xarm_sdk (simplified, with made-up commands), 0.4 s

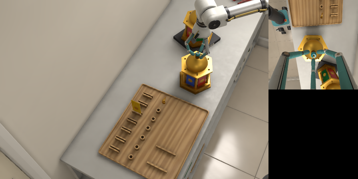R 479 -453 1070, 2 0 -100, 76 -64 1, 31, tips 0 -22 199, 19 11 199, -19 11 199. Base. Camera 268 535 2274, 28 -48 -83, -91 -40 -8
arm.set_servo_cartesian([478.9, -452.7, 1070.1, 179.1, -0.9, 49.9])
arm.set_gripper_position(152)
arm.move_thumb(0.0, -22.3, 199.5)
arm.move_index(18.7, 10.9, 199.3)
arm.move_middle(-19.1, 11.1, 199.2)
base.move(0.0, 0.0, 0.0)

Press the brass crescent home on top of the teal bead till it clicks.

arm.set_servo_cartesian([483.8, -450.9, 1099.7, 179.2, -0.9, 50.8])
arm.move_thumb(0.0, -22.3, 199.4)
arm.move_index(18.9, 10.9, 199.3)
arm.move_middle(-19.3, 11.1, 199.2)
base.move(0.1, 0.0, 0.0)
